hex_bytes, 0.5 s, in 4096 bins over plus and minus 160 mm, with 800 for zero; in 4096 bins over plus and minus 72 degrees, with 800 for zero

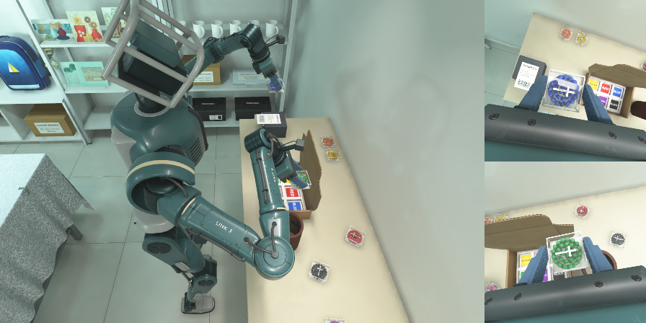R 184 682 572, 67 74 5, 10 -2 -99, 57. L 133 589 963, 50 86 7, 13 1 -99, 57. Base. Camera 960, 0 73 68, 100 0 0

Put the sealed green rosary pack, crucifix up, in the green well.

417350A497F780780B93180080080080080080092C800800800
